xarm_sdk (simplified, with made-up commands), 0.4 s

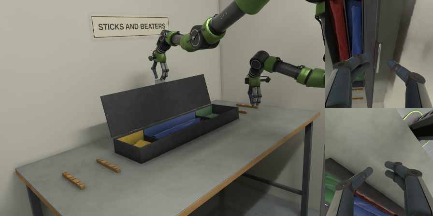R 375 -238 963, 0 0 -100, -77 64 0, 26, tips 0 -22 146, 12 22 147, -12 21 147. L 832 9 1118, 11 0 -99, 99 1 11, 36, tips 0 27 146, 12 -26 147, -12 -26 147. Base. Camera -292 1021 1295, 72 -65 -24, -68 -73 -8
right.set_servo_cartesian([375.4, -238.3, 962.6, 180.0, 0.3, -129.9])
right.set_gripper_position(177)
right.move_thumb(0.0, -22.2, 145.9)
right.move_index(11.5, 21.5, 146.8)
right.move_middle(-11.5, 20.8, 146.6)
left.set_servo_cartesian([831.8, 8.5, 1118.2, 173.9, 0.0, 90.6])
left.set_gripper_position(243)
left.move_thumb(0.0, 27.2, 145.6)
left.move_index(11.5, -25.9, 146.8)
left.move_middle(-11.5, -26.0, 146.8)
base.move(0.0, 0.0, 0.0)

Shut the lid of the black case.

right.set_servo_cartesian([375.3, -238.3, 962.6, 180.0, 0.3, -129.9])
right.set_gripper_position(174)
right.move_thumb(0.0, -22.7, 146.1)
right.move_index(11.5, 21.2, 146.7)
right.move_middle(-11.5, 21.1, 146.7)
left.set_servo_cartesian([827.9, 9.0, 1101.5, 175.0, 0.1, 90.6])
left.set_gripper_position(244)
left.move_index(11.5, -26.0, 146.7)
left.move_middle(-11.5, -26.4, 146.7)
